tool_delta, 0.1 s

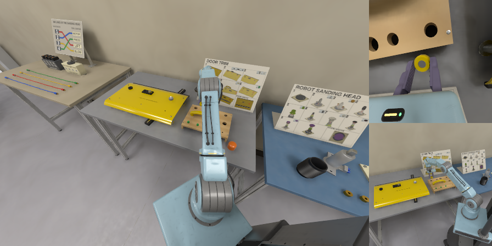R 111 544 711, -19 87 -46, -93 0 37, 31. Head -30 47. Camera 596, 0 73 68, 100 0 0

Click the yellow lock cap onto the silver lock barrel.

R513520481495500509490
